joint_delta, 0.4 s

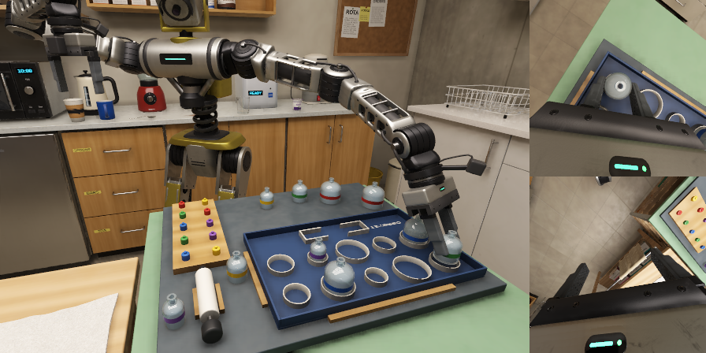R joints 112 31 -89 103 -69 97 -106, 393 -90 1130, 0 0 -100, 0 100 0, 110. L joints 47 75 -63 42 -100 45 27, 396 770 872, 28 42 -86, 83 -56 0, 42. Torso joints 441. Base. Camera 956 593 1207, -87 -30 -38, -33 94 0

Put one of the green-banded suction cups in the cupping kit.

L490482500475507484490490 B500500500
